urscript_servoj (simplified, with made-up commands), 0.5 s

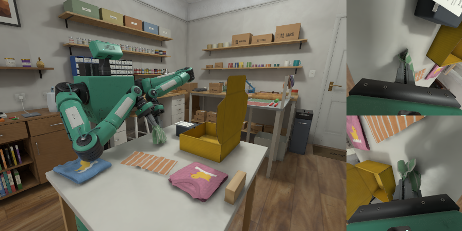R joints 61 12 -65 130 -140 112 171, 456 38 122, 52 22 -83, -83 -9 -55, 4. L joints 111 39 -116 144 56 -66 23, 431 103 89, 47 -21 -86, 88 5 47, 3. Torso joints 530. Base. Camera 1092 -592 401, -60 76 -25, 78 62 0
right: servoj([1.0685, 0.2160, -1.1286, 2.2603, -2.4432, 1.9615, 2.9810])
right: rq_move(247)
left: servoj([1.9352, 0.6883, -2.0249, 2.5054, 0.9815, -1.1551, 0.4082])
left: rq_move(249)
set_torso([0.530])
set_base([0.000, 0.000, 0.0000])

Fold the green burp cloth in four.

right: servoj([1.1033, 0.2554, -1.0168, 2.1713, -2.2535, 1.9093, 2.8165])
right: rq_move(255)
left: servoj([1.9965, 0.6466, -1.9511, 2.3994, 1.2210, -1.1925, 0.4031])
left: rq_move(252)
set_base([0.000, 0.000, 0.0007])
